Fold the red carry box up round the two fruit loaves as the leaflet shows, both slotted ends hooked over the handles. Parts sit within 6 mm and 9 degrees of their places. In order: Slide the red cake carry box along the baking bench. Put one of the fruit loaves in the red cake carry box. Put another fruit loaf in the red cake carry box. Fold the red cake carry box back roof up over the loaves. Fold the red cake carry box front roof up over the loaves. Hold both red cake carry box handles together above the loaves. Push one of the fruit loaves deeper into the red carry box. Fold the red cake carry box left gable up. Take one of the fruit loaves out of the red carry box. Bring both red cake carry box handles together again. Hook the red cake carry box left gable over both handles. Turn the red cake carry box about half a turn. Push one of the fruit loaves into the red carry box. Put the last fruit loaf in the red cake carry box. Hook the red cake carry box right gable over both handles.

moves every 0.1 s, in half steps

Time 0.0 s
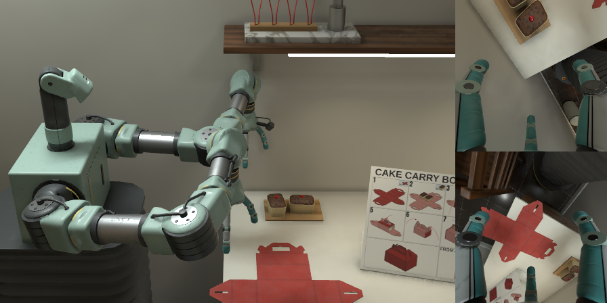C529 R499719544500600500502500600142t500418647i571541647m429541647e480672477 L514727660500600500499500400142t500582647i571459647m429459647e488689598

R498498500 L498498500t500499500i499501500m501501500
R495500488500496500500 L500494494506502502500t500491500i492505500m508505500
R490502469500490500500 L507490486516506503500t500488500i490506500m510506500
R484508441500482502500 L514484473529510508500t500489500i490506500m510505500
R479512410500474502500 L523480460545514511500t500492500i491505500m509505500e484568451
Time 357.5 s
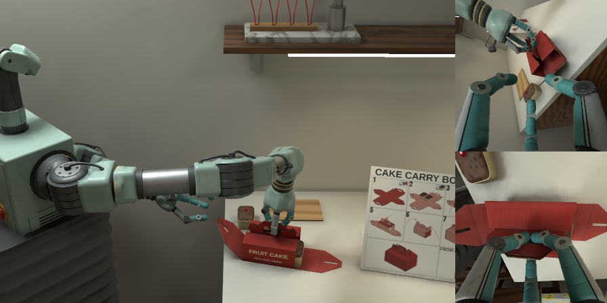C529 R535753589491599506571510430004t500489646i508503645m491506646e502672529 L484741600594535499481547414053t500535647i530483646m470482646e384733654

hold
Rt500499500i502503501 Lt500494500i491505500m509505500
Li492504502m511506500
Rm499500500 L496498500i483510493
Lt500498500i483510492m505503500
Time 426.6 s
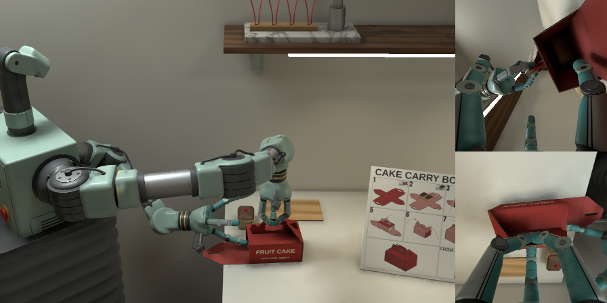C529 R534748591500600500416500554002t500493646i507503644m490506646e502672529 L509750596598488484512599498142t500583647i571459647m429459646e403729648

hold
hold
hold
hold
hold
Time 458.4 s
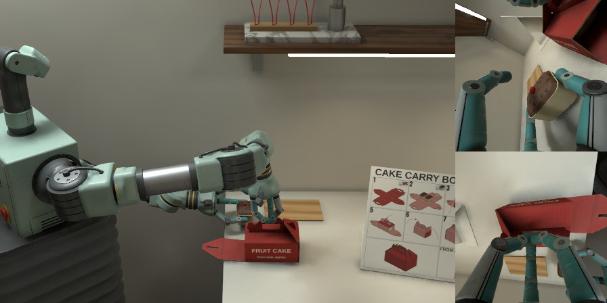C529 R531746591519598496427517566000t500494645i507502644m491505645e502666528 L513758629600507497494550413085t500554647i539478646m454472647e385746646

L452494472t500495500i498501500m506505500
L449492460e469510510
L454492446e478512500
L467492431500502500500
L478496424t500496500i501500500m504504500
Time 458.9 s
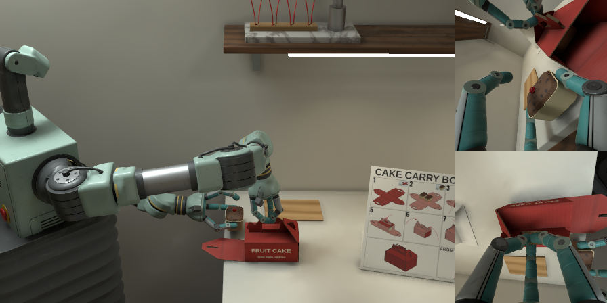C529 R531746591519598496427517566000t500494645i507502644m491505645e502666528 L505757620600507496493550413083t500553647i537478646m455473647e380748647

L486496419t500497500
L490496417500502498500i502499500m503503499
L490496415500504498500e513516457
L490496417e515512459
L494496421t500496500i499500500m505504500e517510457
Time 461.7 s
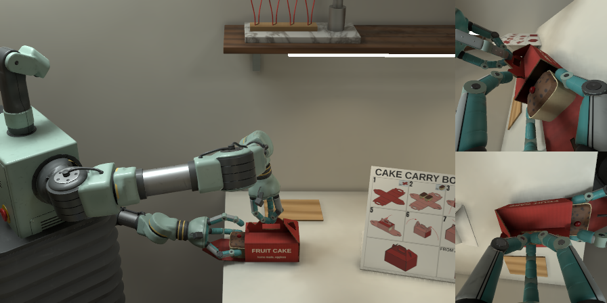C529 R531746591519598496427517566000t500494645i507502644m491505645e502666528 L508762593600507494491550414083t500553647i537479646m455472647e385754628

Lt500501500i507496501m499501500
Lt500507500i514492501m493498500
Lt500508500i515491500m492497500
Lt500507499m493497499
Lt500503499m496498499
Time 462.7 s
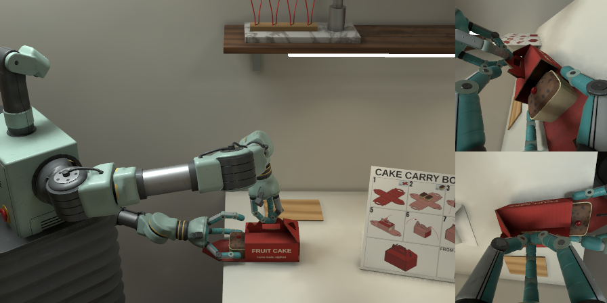C529 R531746591519598496427517566000t500494645i507502644m491505645e502666528 L508762593600507494491550414108t500562646i553469647m446469647e385754628

hold
hold
L488496501500500502500
L478496502500500504500
L464494503499500508500
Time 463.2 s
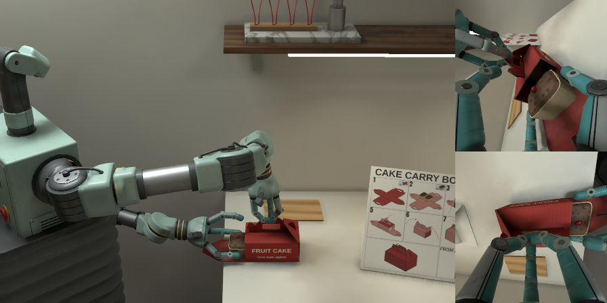C529 R531746591519598496427517566000t500494645i507502644m491505645e502666528 L506762593600508494491550414108t500562646i553469647m446469647e385754629

L454494502501498514500
L452494502500494524500e495488540
L454496502502490530500e505484535
L464498499502490532500e512484521
L472500498502492526500
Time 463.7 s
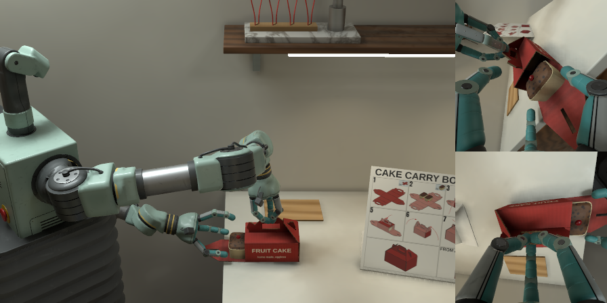C529 R531746591519598496427517566000t500494645i507502644m491505645e502666528 L498762594597523498487548413108t500562646i553469647m446469647e383753635

L482498499501496518500
hold
hold
hold
hold
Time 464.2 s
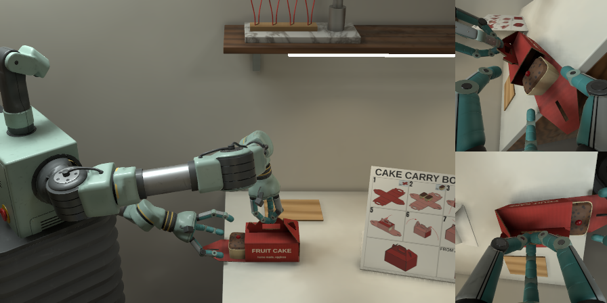C529 R531746591519598496427517566000t500494645i507502644m491505645e502666528 L496762594595531500485547413108t500562646i553469647m446469647e384752635

hold
Lt500476500i482511500m518511500
Lt500475501i485509502m516510501
Lt500477501i484510501m515509501
Lt500482500i482511497m513507501
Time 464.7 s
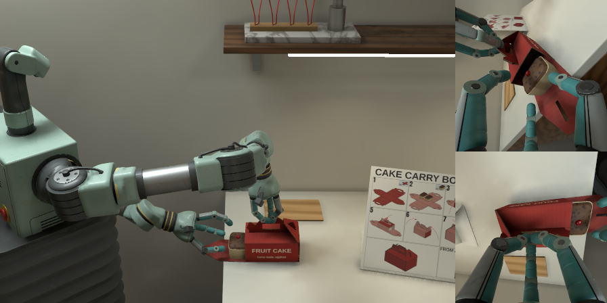C529 R531746591519598496427517566000t500494645i507502644m491505645e502666528 L496762594595531500485548413069t500539647i539477648m461478647e384752635

Li482510496m513507500
Li482510495m513508499
Li483510493m512507499
Li484509492
Li484509490
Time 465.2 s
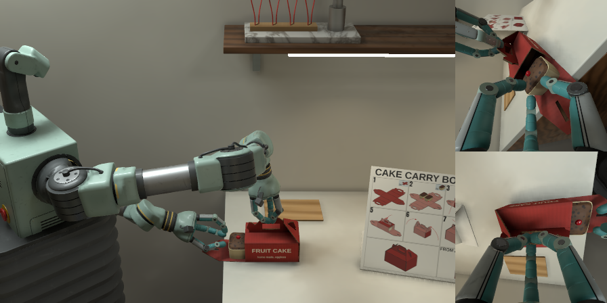C529 R531746591519598496427517566000t500494645i507502644m491505645e502666528 L496762594595531500485547413028t500527647i513493640m479488647e384752635

Li485508489
Li486508488
Li487507487
Li488507487
Li489506486
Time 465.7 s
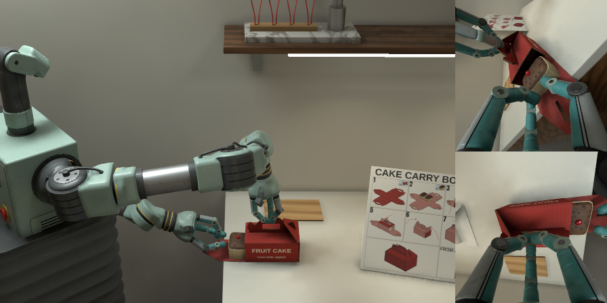C529 R531746591519598496427517566000t500494645i507502644m491505645e502666528 L496762594595531500485547413021t500526647i494503624m480489647e384752635

Li491505486
hold
hold
Lt500497498i499501498
Lt500496497
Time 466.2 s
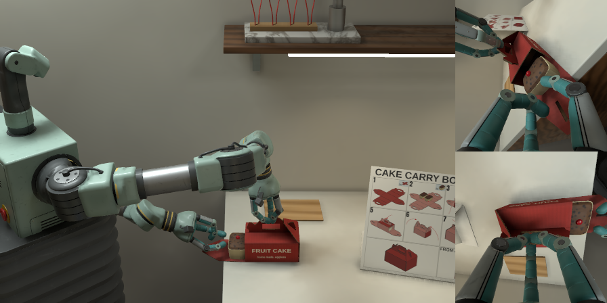C529 R531746591519598496427517566000t500494645i507502644m491505645e502666528 L496762594595531500485547413029t500526647i483509609m480489647e384752635

Lt500496497
Lt500497497
Lt500497497
Lt500497497
hold
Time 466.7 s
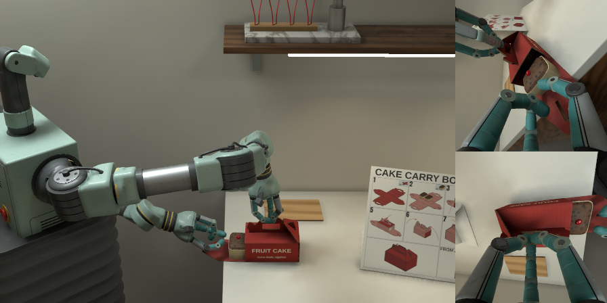C529 R531746591519598496427517566000t500494645i507502644m491505645e502666528 L496762594595531500485547413025t500520642i483510609m480489647e384752635

hold
hold
hold
hold
hold
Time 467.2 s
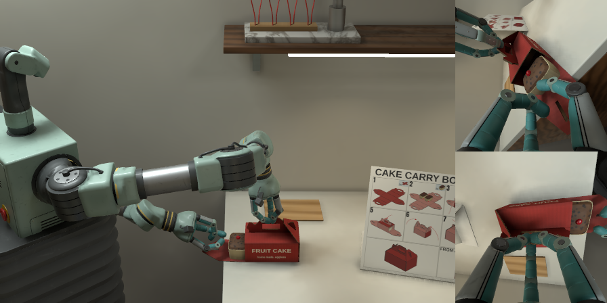C529 R531746591519598496427517566000t500494645i507502644m491505645e502666528 L496762594595531500485547413024t500519641i483510609m480489647e384752635

hold
hold
hold
hold
hold
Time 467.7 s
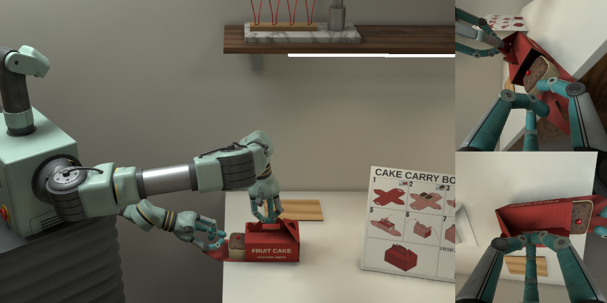C529 R531746591519598496427517566000t500494645i507502644m491505645e502666528 L496762594595531500485547413024t500519641i483510609m480489647e384752635

hold
hold
hold
hold
hold
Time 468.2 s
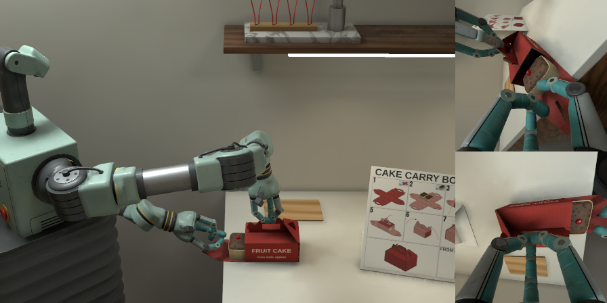C529 R531746591519598496427517566000t500494645i507502644m491505645e502666528 L496762594595531500485547413024t500519641i483510609m480489647e384752635

hold
hold
hold
hold
hold
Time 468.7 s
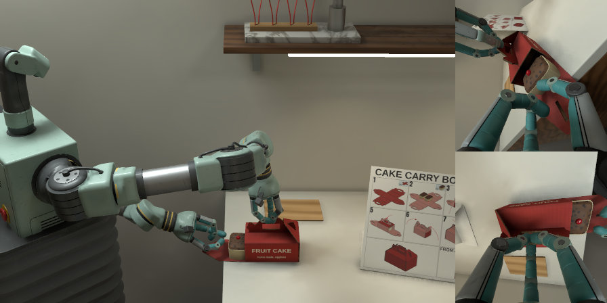C529 R531746591519598496427517566000t500494645i507502644m491505645e502666528 L496762594595531500485547413024t500519641i483510609m480489647e384752635

hold
hold
hold
hold
hold
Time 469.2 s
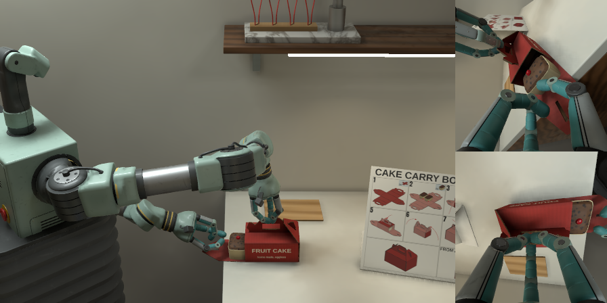C529 R531746591519598496427517566000t500494645i507502644m491505645e502666528 L496762594595531500485547413024t500519641i483510609m480489647e384752635

hold
hold
hold
hold
hold
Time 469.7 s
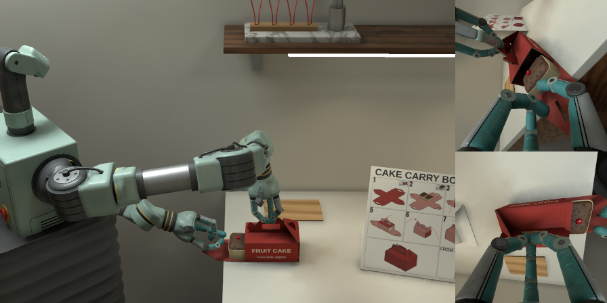C529 R531746591519598496427517566000t500494645i507502644m491505645e502666528 L496762594595531500485547413024t500519641i483510609m480489647e384752635

hold
hold
hold
hold
hold
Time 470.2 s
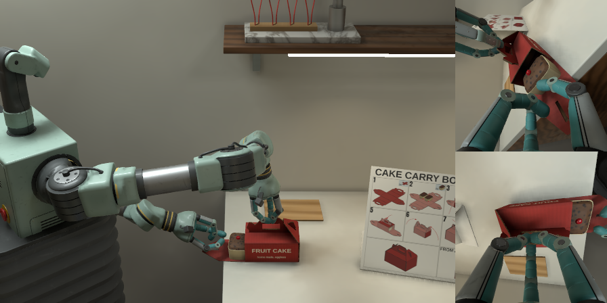C529 R531746591519598496427517566000t500494645i507502644m491505645e502666528 L496762594595531500485547413024t500519641i483510609m480489647e384752635

hold
hold
hold
hold
hold
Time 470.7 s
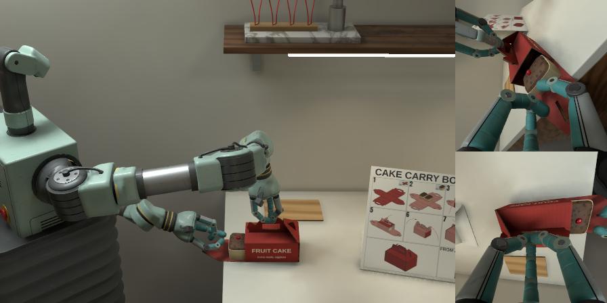C529 R531746591519598496427517566000t500494645i507502644m491505645e502666528 L496762594595531500485547413024t500519641i483510609m480489647e384752635

hold
hold
hold
hold
hold
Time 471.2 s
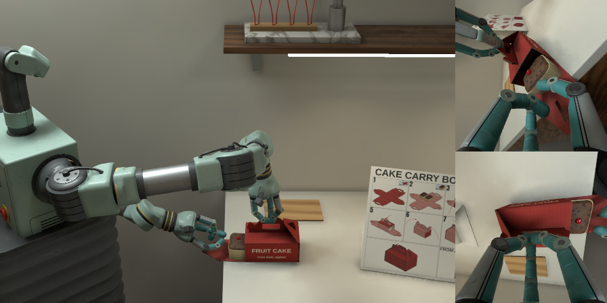C529 R531746591519598496427517566000t500494645i507502644m491505645e502666528 L496762594595531500485547413024t500519641i483510609m480489647e384752635

hold
hold
hold
hold
hold
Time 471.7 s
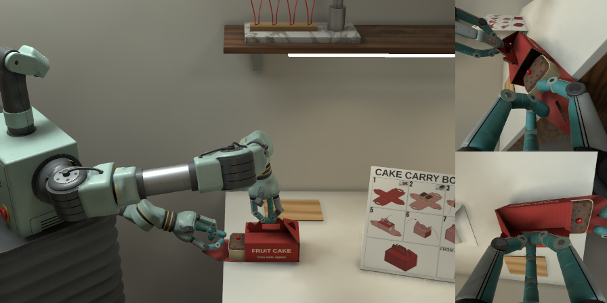C529 R531746591519598496427517566000t500494646i507502644m491505645e502666528 L496762594595531500485547413024t500519641i483510609m480489647e384752635

hold
hold
hold
hold
hold
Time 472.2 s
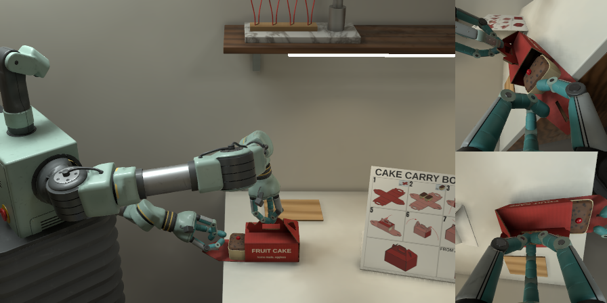C529 R531746591519598496427517566000t500494646i507502644m491505645e502666528 L496762594595531500485547413024t500519641i483510609m480489647e384752635

hold
hold
hold
hold
L498510498498506494500
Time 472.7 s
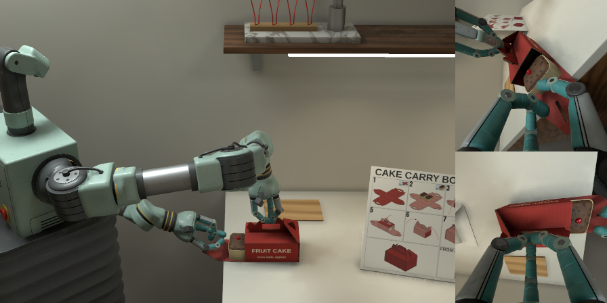C529 R531746591519598496427517566000t500494645i507502644m491505645e502666528 L496762594595531500485547413024t500519641i483510609m480489647e384752635

L500522496497510488500
L508530497495512486500
L516528495495512488500
L526518498
L532508500
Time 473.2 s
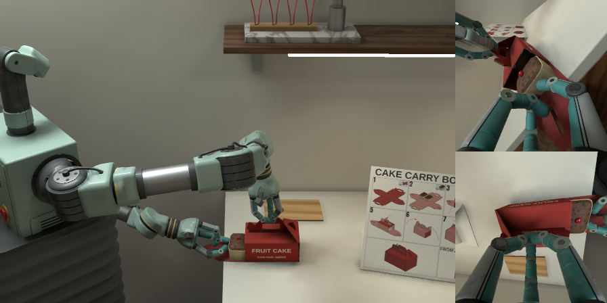C529 R531746591519598496427517566000t500494646i507502644m491505645e502666528 L499767593597524493482546413024t500519641i483510609m481489647e382753635

L536500503
L538498505e537482495
L538498503e539482493
L538496501e539482491
L538498501e537482487
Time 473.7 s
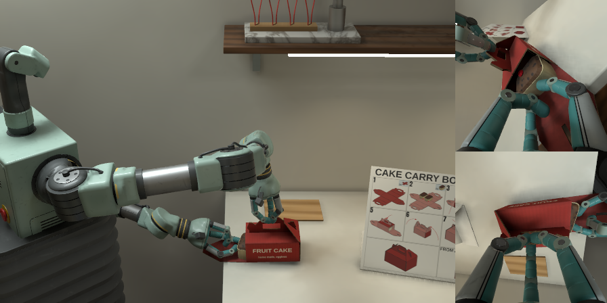C529 R531746591519598496427517566000t500494646i507502644m491505645e502666528 L508768593597523492482546413024t500519640i483510609m481488647e389750633

L536496501e535482487
L530496500e531484486
L524496500e525488490
Le517492493
hold
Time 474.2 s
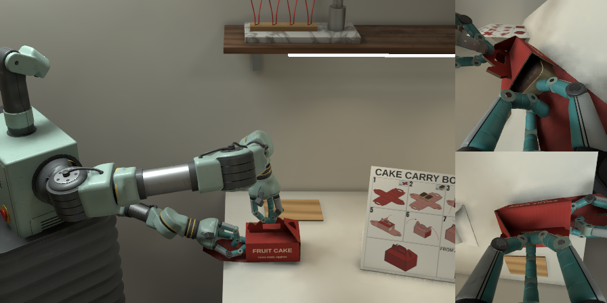C529 R531746591519598496427517566000t500493646i507501644m491505645e502666528 L513768593597523492482546413024t500519640i483510609m481488647e394748631

L494492500
L486488501
R496494500500500502500 L476482502
R498490500502500504500 L468478502
R500484500501500510500 L464474503
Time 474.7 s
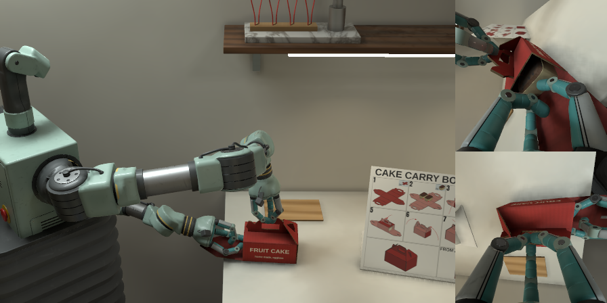C529 R531746591517598496427516566000t500494646i507502644m491505646e502666528 L510765593597523492482546413024t500519641i483510609m481489647e392748633

R500482500501500512500 L462474501
R500482500501500514500 L468478502
R498484502501500512500 L474482500
L484488501
L490492501
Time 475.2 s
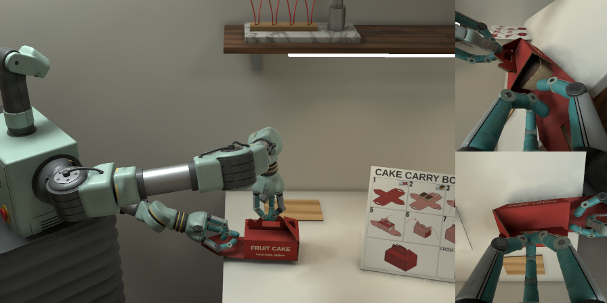C529 R531744591509600497425509566000t500494646i507502644m491505646e502666529 L505762594597524492482546413024t500519641i483510609m481489647e389749636

hold
hold
hold
hold
L496492500510502495500e506494506
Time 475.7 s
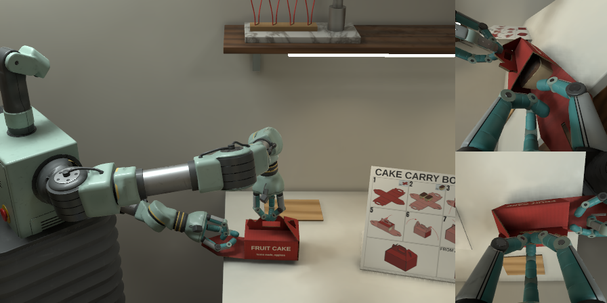C529 R531744591509600497425509566000t500494646i507502644m491505646e502666529 L505762594597523492482547413024t500519641i483510609m481489647e388749637

L496486500521504490500e505492508
L494478500535506483500e503492510
L492472499548508478500e503492510
L492468499554508474500e503492512
L492468501558508472500e505490516
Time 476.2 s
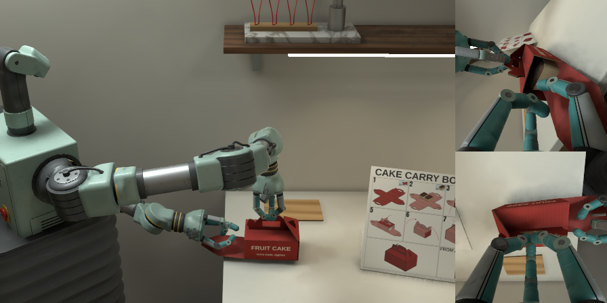C529 R531744591509600497425509566000t500494646i507502644m491505646e502666529 L504757594599512493486571431024t500519641i483510609m481489647e388748639

L492468501558508472500
L492468501560508472500
L492466501560510472500
L492466501560510472500e510478527
L492468501558510472500e512474529
